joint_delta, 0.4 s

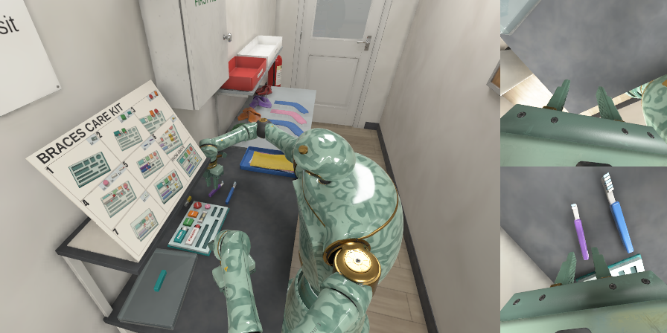R joints 98 69 -86 104 -127 107 -57, 505 -385 54, 0 0 -100, -84 54 0, 30. L joints 99 47 -73 130 140 -126 66, 409 170 124, -2 -2 -100, -88 -47 2, 50. Torso joints 192. Base. Camera 400 583 887, -6 -80 -60, -100 7 0

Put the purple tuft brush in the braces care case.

R491514500506502489502500 B500500500
